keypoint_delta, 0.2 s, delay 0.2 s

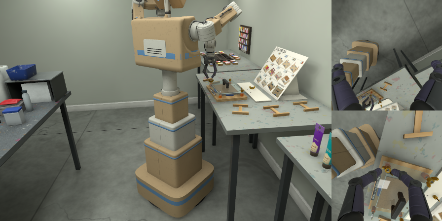R 297 496 1727, 0 100 1, 95 0 31, 22, tips 0 -20 146, 0 19 147. L -46 282 2169, 0 100 0, 54 0 84, 126, tips 0 101 127, 0 -103 129. Base. Camera 1412, -2 40 92, 100 6 0

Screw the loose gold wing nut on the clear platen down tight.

R500524500517500484483500517i500499500 L500500500t500501499i500500500 B500500500
